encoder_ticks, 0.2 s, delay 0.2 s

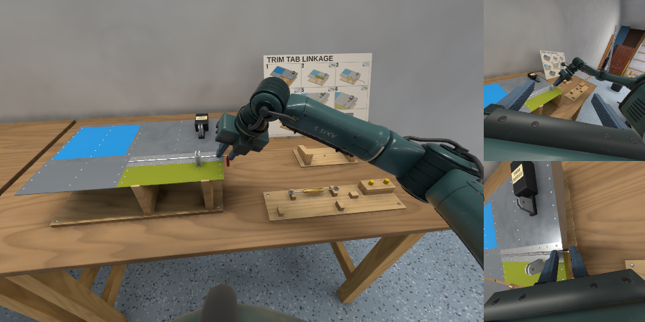R joints 75 26 -68 97 -112 75 66, 534 -2 122, 35 42 -84, 10 -91 -41, 24. L joints 2 38 59 134 -58 85 -18, 298 298 316, 57 -82 -7, -82 -58 1, 110. Torso joints 350. Base. Head -5 40. Camera 114 -7 448, 76 -7 -64, -9 -100 0
2896,2339,1277,3151,775,2902,2795,24,2065,2485,2717,3575,1384,3010,1848,110,350,0,0,2048,1992,2502

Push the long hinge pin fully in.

2898,2331,1276,3148,773,2904,2799,24,2065,2485,2717,3575,1384,3010,1848,110,350,0,0,2048,1992,2502
